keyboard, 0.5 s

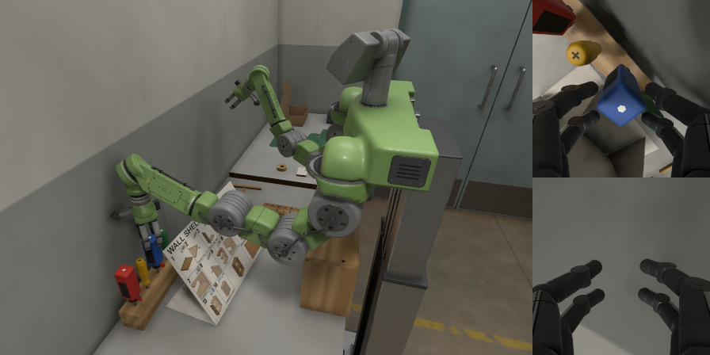R -158 459 1499, -51 58 64, -54 36 -76, 40, tips 19 -28 146, 18 28 147, -18 28 147, -18 -28 147. L -378 695 787, -1 100 0, -52 0 85, 50, tips 19 33 147, 18 -33 146, -18 -33 146, -18 32 146. Base. Camera 916, 0 51 86, 100 1 0

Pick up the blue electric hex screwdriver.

R> x1 L> f13 x1 thumb -1 0 -1
